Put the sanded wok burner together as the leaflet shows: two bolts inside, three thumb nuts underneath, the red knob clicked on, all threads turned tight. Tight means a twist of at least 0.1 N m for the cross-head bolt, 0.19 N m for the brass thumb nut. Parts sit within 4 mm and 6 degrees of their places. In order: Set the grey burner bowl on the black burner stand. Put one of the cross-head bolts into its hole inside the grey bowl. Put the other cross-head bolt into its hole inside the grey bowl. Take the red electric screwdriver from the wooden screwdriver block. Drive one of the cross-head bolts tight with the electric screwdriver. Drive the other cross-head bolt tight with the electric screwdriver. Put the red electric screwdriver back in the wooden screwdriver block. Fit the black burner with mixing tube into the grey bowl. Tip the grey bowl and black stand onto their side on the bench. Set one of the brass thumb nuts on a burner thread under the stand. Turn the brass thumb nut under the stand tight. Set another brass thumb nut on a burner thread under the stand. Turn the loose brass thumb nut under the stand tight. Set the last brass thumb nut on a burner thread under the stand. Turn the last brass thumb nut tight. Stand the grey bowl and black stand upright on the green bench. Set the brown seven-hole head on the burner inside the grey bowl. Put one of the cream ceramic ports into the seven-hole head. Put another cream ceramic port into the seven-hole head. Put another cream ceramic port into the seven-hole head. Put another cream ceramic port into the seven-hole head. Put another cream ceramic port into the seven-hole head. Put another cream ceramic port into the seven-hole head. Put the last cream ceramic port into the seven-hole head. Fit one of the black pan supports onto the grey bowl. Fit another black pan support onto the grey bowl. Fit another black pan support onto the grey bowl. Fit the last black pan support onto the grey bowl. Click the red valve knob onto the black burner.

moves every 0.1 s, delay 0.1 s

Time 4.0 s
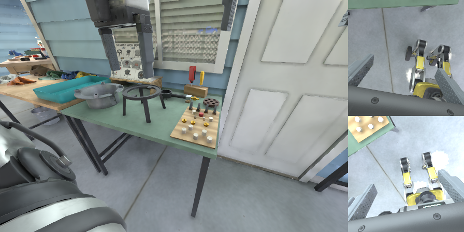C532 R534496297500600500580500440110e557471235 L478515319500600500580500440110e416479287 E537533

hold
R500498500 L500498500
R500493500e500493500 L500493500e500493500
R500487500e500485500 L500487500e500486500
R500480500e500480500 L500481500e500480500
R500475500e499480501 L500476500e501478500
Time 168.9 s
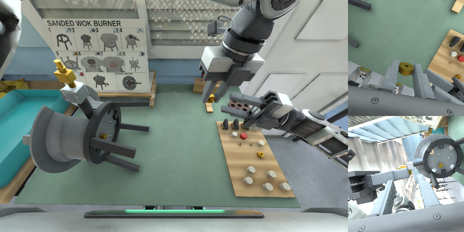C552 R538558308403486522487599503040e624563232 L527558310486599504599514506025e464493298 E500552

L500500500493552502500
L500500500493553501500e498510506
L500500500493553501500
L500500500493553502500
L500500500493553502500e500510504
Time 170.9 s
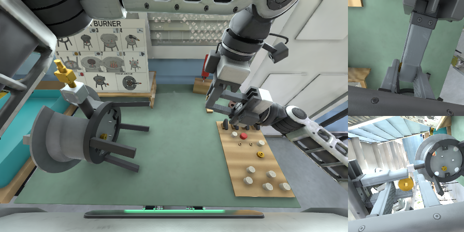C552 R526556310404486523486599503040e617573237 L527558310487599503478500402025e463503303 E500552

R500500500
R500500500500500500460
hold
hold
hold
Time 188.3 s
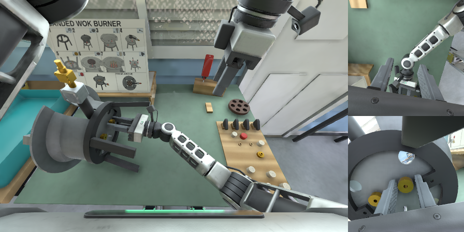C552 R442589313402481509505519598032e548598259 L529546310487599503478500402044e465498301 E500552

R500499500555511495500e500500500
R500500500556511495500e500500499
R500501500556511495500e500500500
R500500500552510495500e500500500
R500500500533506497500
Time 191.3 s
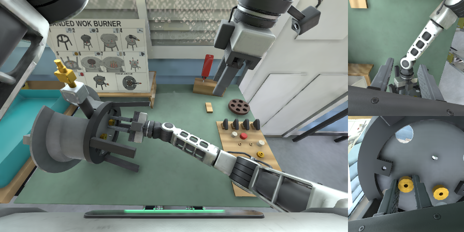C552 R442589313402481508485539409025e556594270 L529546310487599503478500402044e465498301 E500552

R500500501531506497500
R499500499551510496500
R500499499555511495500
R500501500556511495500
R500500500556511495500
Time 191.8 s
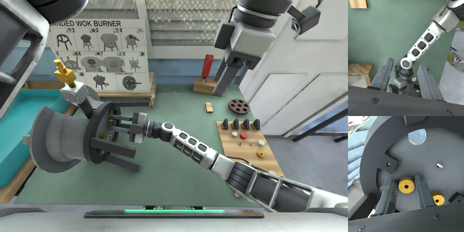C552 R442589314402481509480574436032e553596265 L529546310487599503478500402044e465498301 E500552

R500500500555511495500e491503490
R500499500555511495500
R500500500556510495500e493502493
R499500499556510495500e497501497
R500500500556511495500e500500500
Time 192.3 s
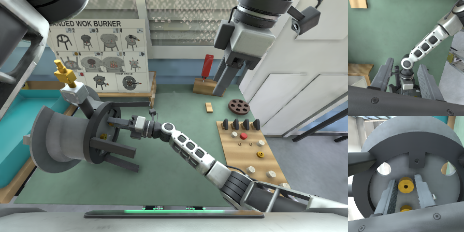C552 R442589314402481509485593534032e548598259 L529546310487599503478500402044e465498301 E500552

R500500500555511495500e500500500
R500501500555511495500e500500500
R500500500556511495500e500500500
R500500500556511495500e500500500
R500500500556511495500e501500501
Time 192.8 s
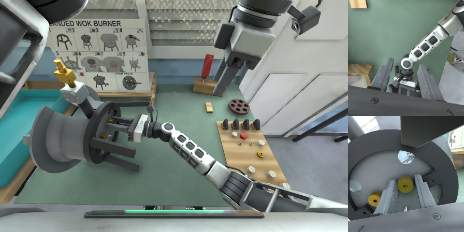C552 R442589313402481509505519598032e548598259 L529546310487599503478500402044e465498301 E500552

R500500500555511495500e501500501
R500500500555511495500e500500500
R500500500556511495500e499500499
R500500500549509495468
R500500500510502499500e502500502
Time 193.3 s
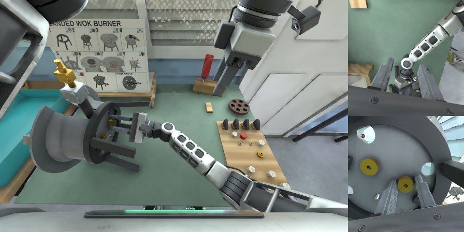C552 R442589313402481509520426564032e548598259 L529546310487599503478500402044e465498301 E500552

R500500500469494503500
R500500500448490505500
R500499500444489505500e509496511
R500499501444489505500
R500499501445489505500e510495514
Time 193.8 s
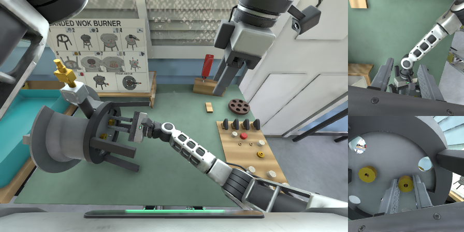C552 R442589313402481509516461591025e551597262 L529546310487599503478500402044e465498301 E500552

R500499501445489505500
R500499501444489505500
R500499501444489505500
R500499502445490505500
R500499502445490505500e503497506
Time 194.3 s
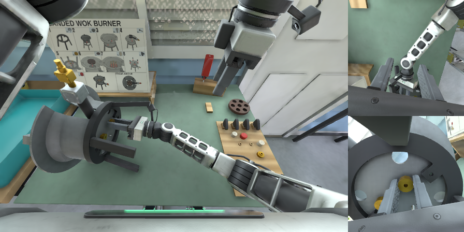C552 R442589313402481508495559581025e555595268 L529546310487599503478500402044e465498301 E500552

R500500502444490505500e501499502
R500500502444490505500e499500500
R500500502444490505500e499500500
R500500503444490505500e499500501
R500501503445490505500e499500501
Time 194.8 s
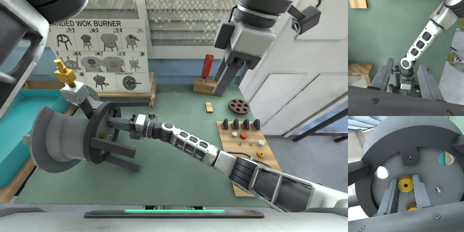C552 R442589313402481508480597490025e556594270 L529546310487599503478500402044e465498301 E500552

R500501503445490505500e499500500
R500501502444489505500e498500499
R500501502444489504500e499500501
R500501502448490504500
R500501502467494502500
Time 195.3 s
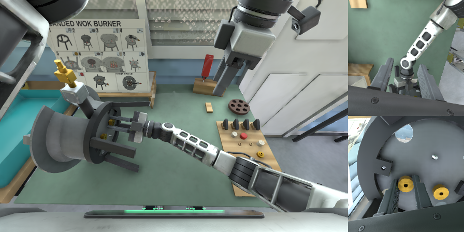C552 R442589313402481508485539409025e556594270 L529546310487599503478500402044e465498301 E500552

hold
R500501502498500500500
hold
R500500500
hold
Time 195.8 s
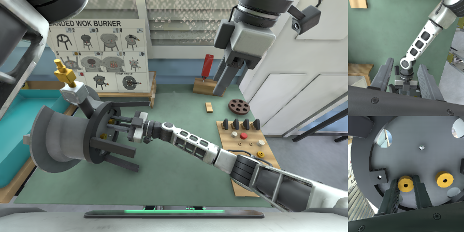C552 R442589313402481508490510401025e557593271 L529546310487599503478500402044e465498301 E500552

hold
hold
R500501501523505498510
R500501502546509496507
R499501501555511495500
R499500500555511495500e492505488
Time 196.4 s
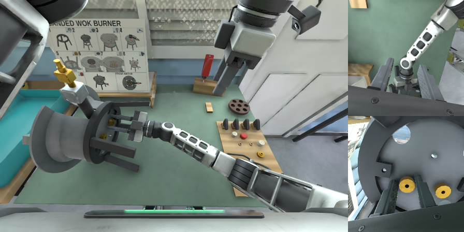C552 R442589314402481508483551416032e555595268 L529546310487599503478500402044e465498301 E500552

R500500500555511495500
R500500500556511495500
R500501500556511495500
R500500500555511495500e492503491
R500500500555511495500
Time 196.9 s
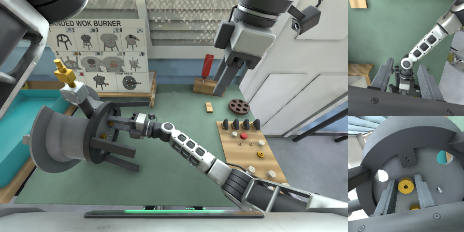C552 R442589314402481509481598504032e550597261 L529546310487599503478500402044e465498301 E500552

R500500499556510495500e497501496
R500500500556511495500e500500500
R500500500555511495500e501500501
R500500500555511495500e501500501
R500500500556511494500e500500500
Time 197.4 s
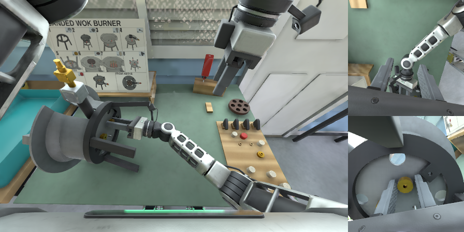C552 R442589314402480509498548588032e548598260 L529546310487599503478500402044e465498300 E500552

R500500500556511494500e500500500
R500500500556511495500e499500500
R500500500555511495500e500500500
R500500500555511495500e500500500
R500500500556510495500e499500500
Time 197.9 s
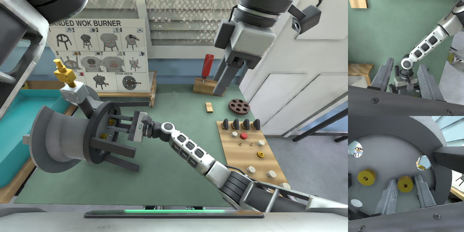C552 R442589314402481509517450585032e548598259 L529546310487599503478500402044e465498300 E500552

R500500500548509496468e500500501
R500500500510502499500
R500500500469494503500
R500500500449490505500e508497510
R500500500445489505500
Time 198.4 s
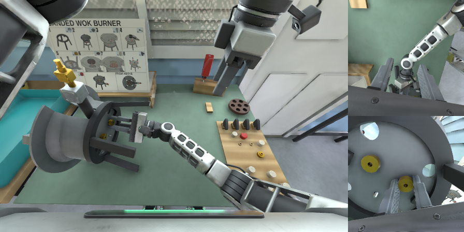C552 R442589314402481508519435574024e549597261 L529546310487599503478500402044e465498301 E500552

R500499501444489505500
R500499501444489505500e510495513
R500499501445489505500
R500499501445489505500
R500499502444489505500
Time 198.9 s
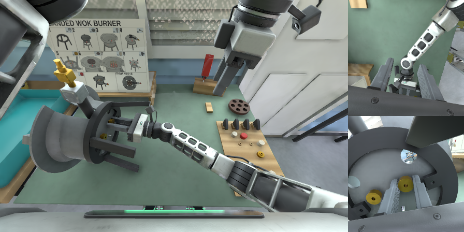C552 R441589313402481508502531595024e554595267 L529546310487599503478500402044e465498301 E500552

R500499502444489505500e504496507
R500500502444490505500
R500500502444490505500e501499502
R500501501445489505500e499501499
R500501501445489505500e498501498
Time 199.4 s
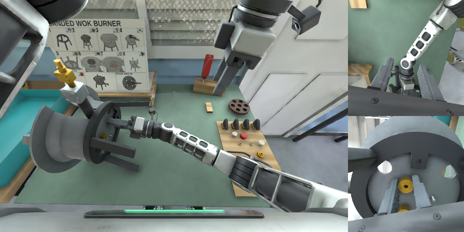C552 R441589313402481509483596521023e556594270 L529546310487599503478500402044e465498301 E500552

R500501501444489505500e499500500
R500501501444489505500e500500501
R500500501445489505500e500500500
R500500501445489504500e499500499
R500500501444489504500e499500499
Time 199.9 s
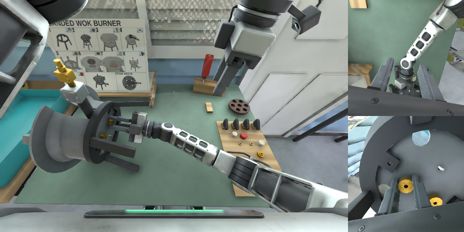C552 R441589313402481509481565427023e556594270 L529546310487599503478500402044e465498301 E500552

R500500501451491504510
R500500501490498501509
R500500500531506497500
R499500500552510495500
R500500500556511495500
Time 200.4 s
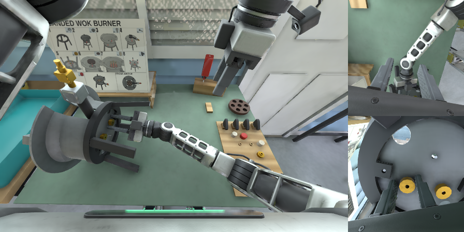C552 R441589314402481509483550415032e555595268 L529546310487599503478500402044e465498301 E500552

R500500500555511495500
R500500500555511495500
R500500499556510495500e491503491
R500501500556510495500
R500500500555511495500e495501495
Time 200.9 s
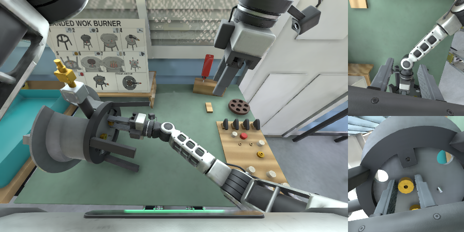C552 R441589314402481508481598504032e549597261 L529546310487599503478500402044e465498301 E500552

R499500500555511495500e498501498
R500500500556511495500e501500501
R500500500556511495500e501500501
R500500500555511495500e500500500
R500500500555511495500e500500500
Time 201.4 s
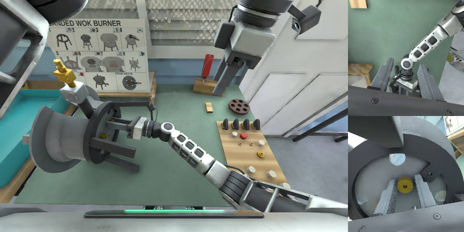C552 R441589314402481509498548588032e548598260 L529546310487599503478500402044e465498300 E500552

R500500500556511495500e500500500
R500500500556511495500e500500501
R500500500555511495500e500500501
R500500500555511495500e500500500
R500500500556511495500e499500499
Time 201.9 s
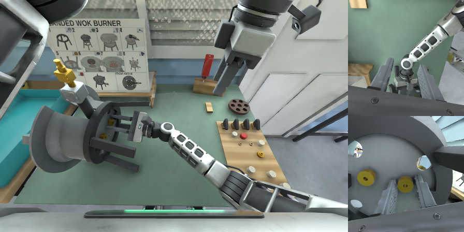C552 R441589314402481509517450585032e548598260 L529546310487599503478500402044e465498300 E500552

R500500500552510495500e500500500
R500500500533506497500
R500500500513503499500
hold
R500500500
